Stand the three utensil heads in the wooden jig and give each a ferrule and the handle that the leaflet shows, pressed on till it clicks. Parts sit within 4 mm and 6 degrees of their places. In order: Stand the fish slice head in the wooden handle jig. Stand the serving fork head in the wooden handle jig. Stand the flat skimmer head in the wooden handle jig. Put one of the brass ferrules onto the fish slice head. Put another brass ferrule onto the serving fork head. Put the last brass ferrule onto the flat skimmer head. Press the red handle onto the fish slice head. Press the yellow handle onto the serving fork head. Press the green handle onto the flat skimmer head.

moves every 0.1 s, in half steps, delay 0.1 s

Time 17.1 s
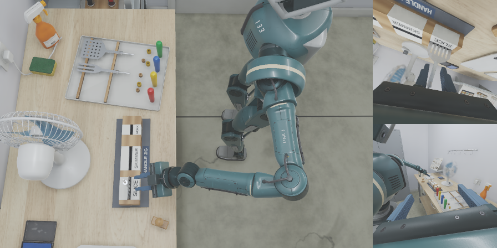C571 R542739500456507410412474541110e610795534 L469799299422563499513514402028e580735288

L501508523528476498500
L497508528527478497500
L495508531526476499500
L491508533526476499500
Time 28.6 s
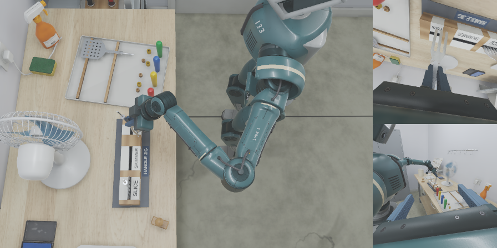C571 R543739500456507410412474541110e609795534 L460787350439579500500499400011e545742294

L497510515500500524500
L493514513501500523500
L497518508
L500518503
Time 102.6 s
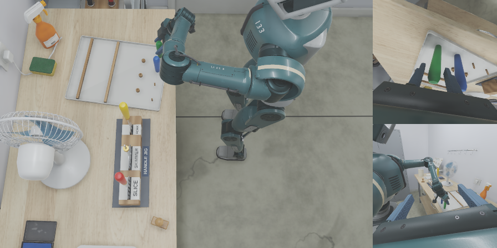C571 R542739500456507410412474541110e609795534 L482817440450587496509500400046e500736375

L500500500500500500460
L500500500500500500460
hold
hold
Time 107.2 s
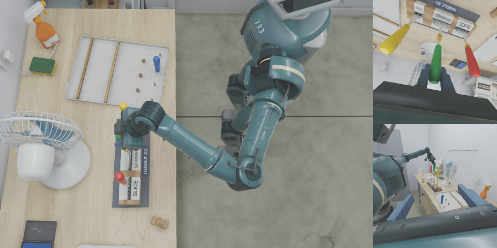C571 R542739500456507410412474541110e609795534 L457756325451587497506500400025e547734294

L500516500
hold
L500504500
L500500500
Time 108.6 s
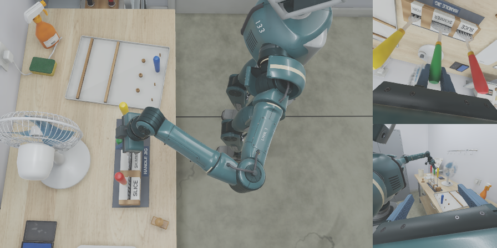C571 R543739500456507410412474541110e609795534 L457766325450586497506500400025e549737293

L497528498
L498526496
L498518496
L500508497e502492501
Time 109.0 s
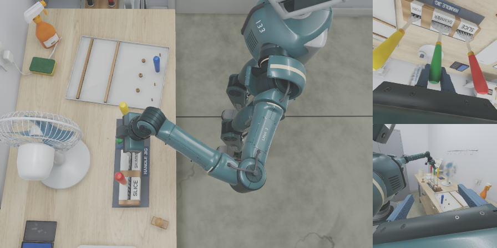C571 R543739500456507410412474541110e609795534 L457766325449586497506500400025e549737293

L497498498
L498490499
L500488500
L502490501
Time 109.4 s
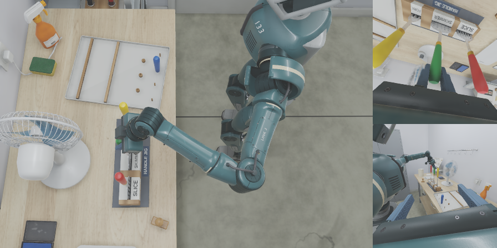C571 R542739500456507410412474541110e609796535 L456765325450587497506500400025e549736293

hold
hold
L503504500
L503510500500500500521
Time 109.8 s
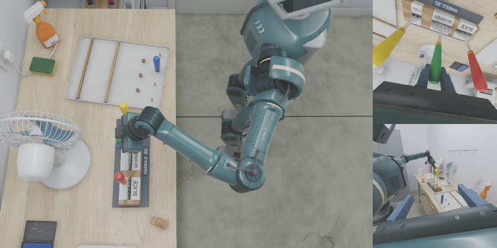C571 R542739500456507410412474541110e609795535 L456765325450587497506500400025e549735293

hold
L502502501
hold
hold
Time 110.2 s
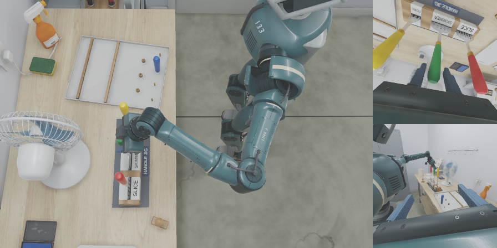C571 R543739500456507410412474541110e609795534 L457766325450587497506500400046e549736293

hold
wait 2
L517482500
L535462503
L549456503
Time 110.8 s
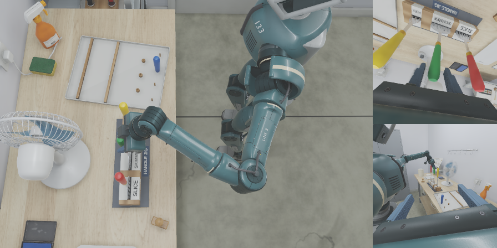C571 R542739500456507410412474541110e609795534 L459763325450587497506500400046e550736293

L558460502500500500529
L570468499
L578478497501500498534
L576488498
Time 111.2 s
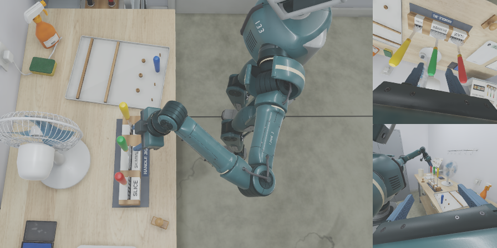C571 R542739500456507410412474541110e609795534 L473755325450586497506500400060e557740290

L564494500
L536498501
L512500501
hold
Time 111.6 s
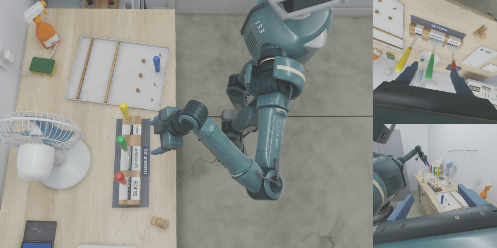C571 R543739500456507410412474541110e609795534 L484753325450587497506500400080e564745289

hold
hold
hold
hold
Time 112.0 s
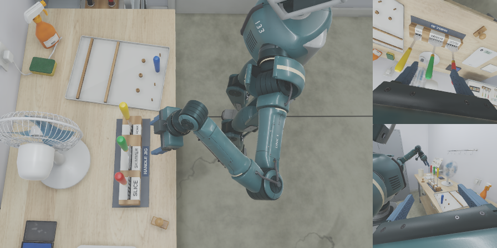C571 R543739500456507410412474541110e609795534 L484754325450587497506501400080e564745289

hold
hold
hold
hold
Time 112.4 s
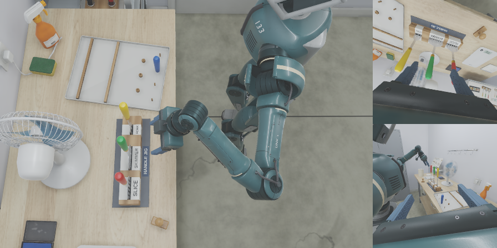C571 R542739500456507410412474541110e609795534 L484754325451587497506501400080e563745289

done
